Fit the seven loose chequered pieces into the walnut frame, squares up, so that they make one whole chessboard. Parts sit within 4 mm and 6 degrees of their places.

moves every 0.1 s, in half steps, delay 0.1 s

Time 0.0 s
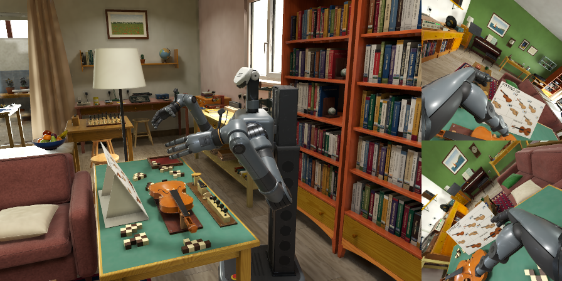C514 R436575694511532406405531500096t517487622i529606624m506607625r482607621e508624764 L473573549439537569574496567096t517513622i529394624m506393625r482393621e566629554

hold
R500496500 L500496500
R500484500e500486500 L500486500e500486500
R500470500e502470500 L500470500e500470502
R500458500e502458500 L502458500e500458500
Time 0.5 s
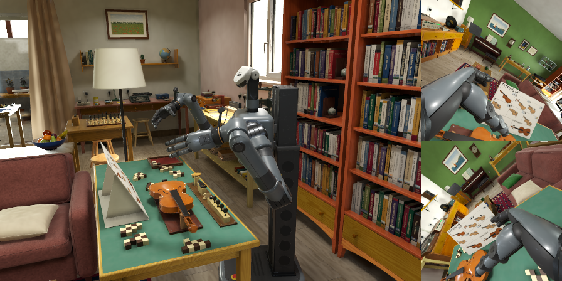C514 R436573694511532406405531500096t517487622i529606624m506607625r482607621e508622764 L473571549439537569574496567096t517513622i529394624m506393625r482393621e566628554

R502450500e496454501 L502450500e499452496
R500450502e496454501 L500450500e499452494
R500454502e498456502 L498452500e499454496
R500458500e500458500 L500458500e500458500
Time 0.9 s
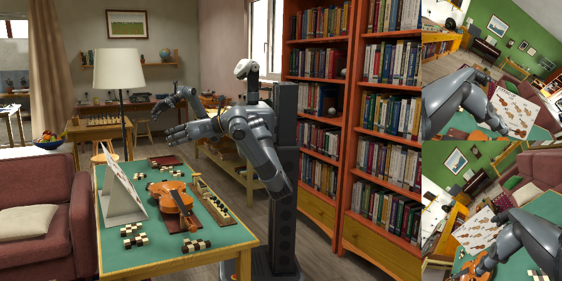C514 R436563695511532406405531500096t517487622i529606624m506607625r482607621e507613765 L473560549439538569574496567096t517513622i529394624m506393625r482393621e566618553

R500458498e500460500 L502460502e500460502
R500460500e500460500 L502460500e500462502
R500462500e502462500 L500462500e500462502
R500462500e502462500 L500462500e502462502
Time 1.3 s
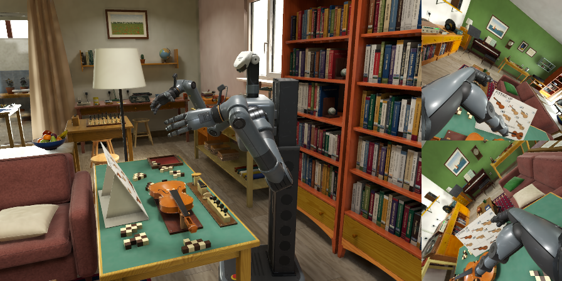C514 R436554695511533406405531500096t517487622i529606624m506607625r482607621e507603765 L473551549439537569574496567096t517513622i529394624m506393625r482393621e565609553

R500458500e500460500 L500460500e500458500
R500458500e500458500 L500458500e500458500
R500466500e504464499 L500466500e501464504
R500480500e509474498 L500478500e504474509
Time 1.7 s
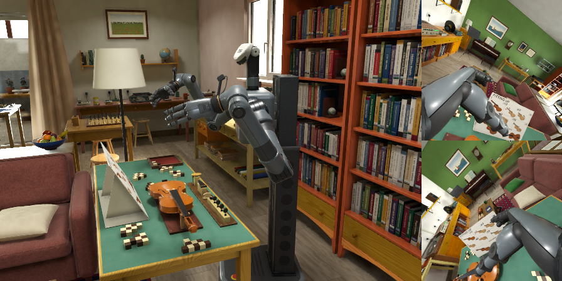C514 R436545694511533406405531500096t517487622i529606624m506607625r482607621e507595765 L473543549439538569574496567096t517513622i529394624m506393625r482393621e566600553

hold
hold
hold
hold
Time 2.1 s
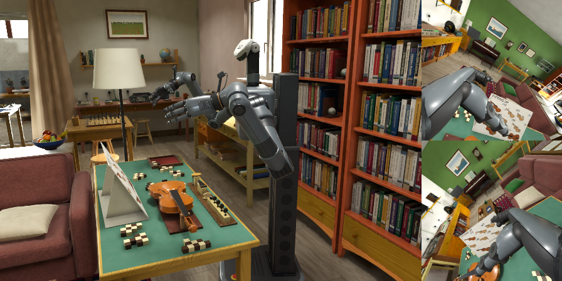C514 R436544694511532406405531500096t517487622i529606624m506607625r482607621e509592764 L473541549439538569574496567096t517513622i529394624m506393625r482393621e566597554

hold
hold
L499496504502502500500
L498492510504504503500
L496486518507506506500e496500497
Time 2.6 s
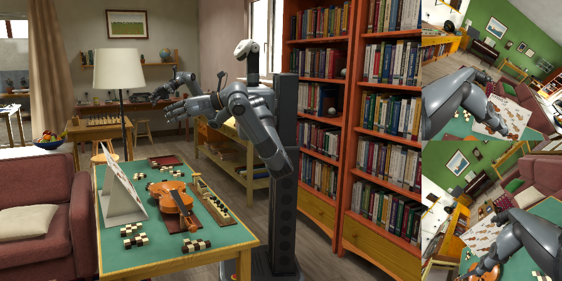C514 R436543694511532406405531500096t517487622i529606624m506607625r482607621e508591764 L473540549439537570575496567096t517513622i529394624m506393625r482393621e566597554

L495480525511510506500e497496495
L495472532513512507500e495494493
L494466538516516510500e491494494
L495460544522520511500e489496494
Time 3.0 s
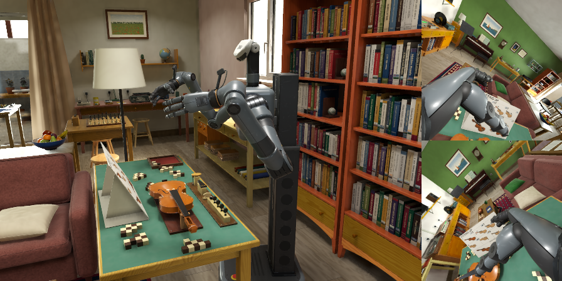C514 R436543694511532406405531500096t517487622i529606624m506607625r482607621e508591764 L472534557444525579581494559096t517513622i529394623m506393625r482393621e564596553

L498454549526522512500e489496492
L501448553531524510500e488494491
L505444554535528509500e486492491
L507438553541532509500e484492490
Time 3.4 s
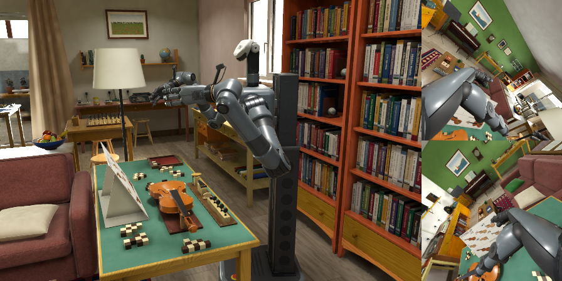C514 R436543694511532406405531500096t517487622i529606624m506607625r482607621e508591764 L472524567456506590589490544096t517513622i529394623m506393625r482393621e562595551

L511434547546534506500e482492488
L514430542549536502500e482490488
L515428536553538499500e482488488
L513426527558540494500e480488490
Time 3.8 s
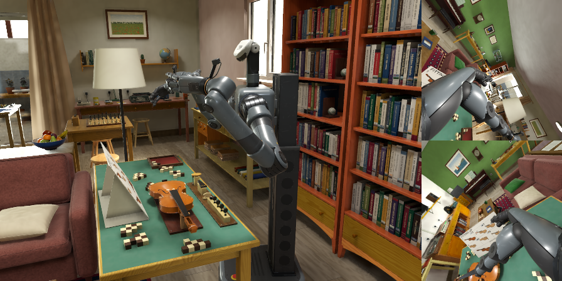C514 R436543694511532406405531500096t517487622i529606624m506607625r482607621e508592764 L475508577480473594597483515096t517513622i529394623m506393625r482393621e559592548

L508426518562544488500e478486489
L501430504563546483500e478484487
L489434494567546475500e478484487
L475440483570548468500e478482487
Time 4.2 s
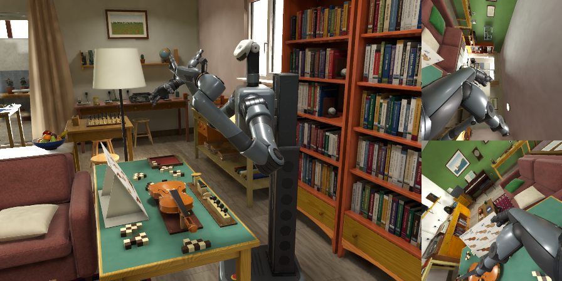C514 R436543694511532406405531500096t517487622i529606624m506607625r482607621e508591764 L477491579503433574593475473096t517513622i529394623m506393625r482393621e554589546

L461450473569550461500e480480488
L446458466571550456500e478480489
L428468462572548450500e478480489
L416478460573546446500e480478488
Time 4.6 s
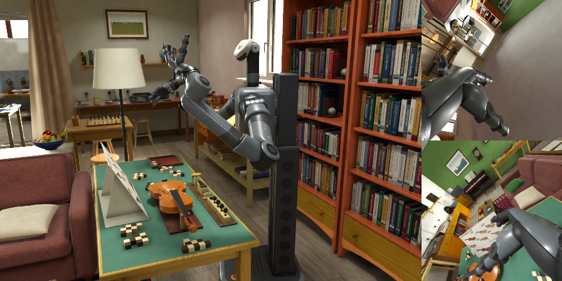C514 R436543694511533406405531500096t517487622i529606624m506607625r482607621e508591764 L465479570494403524563478426096t517513622i529394623m506393625r482393621e548583542

L409486458572542441500e478476487
L410488461570536439500e476474489
L420488465566530438500e478470489
L436484472560524439500e478468489
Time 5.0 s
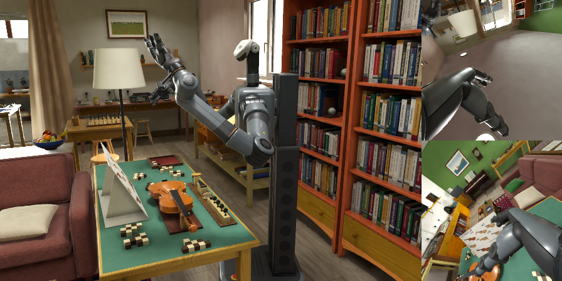C514 R436543694511533406405531500096t517487622i529606624m506607625r482607621e508591764 L446477561458410485537499407096t517513622i529394623m506393625r482393621e544579540

L461478482553518442500e478468489
L487476495542516445500e482466490
L507478508533514450500e481464492
L524484521527514450500e485468493
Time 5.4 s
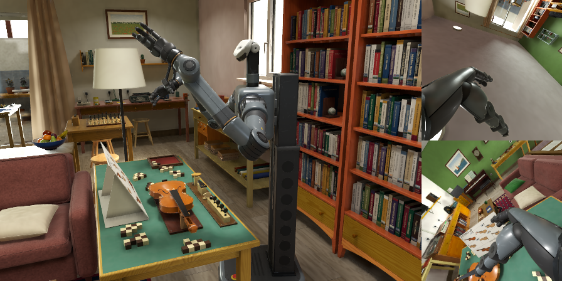C514 R436543694511532406405531500096t517487622i529606624m506607625r482607621e508591764 L438474558421449466527521406096t517513622i529394623m506393625r482393621e538570538

L536492532520516451500e483468494
L546502544512516451500e485466495
L556512555506516450500e489466494
L567524559500516451500e489468496
